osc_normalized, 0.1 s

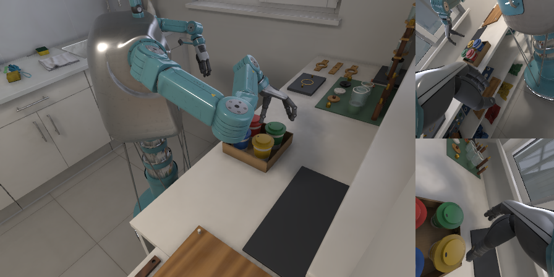R 464 -289 187, -3 -26 -97, 98 -18 2, 96, tips 15 -9 124, 22 102 125, 4 102 126. L 327 248 164, 0 0 -100, -18 98 0, 29, tips 15 -25 124, 21 -69 125, 4 -69 125. Base. Camera 53 -985 743, 16 76 -63, 96 -27 -7

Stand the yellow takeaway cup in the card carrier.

done
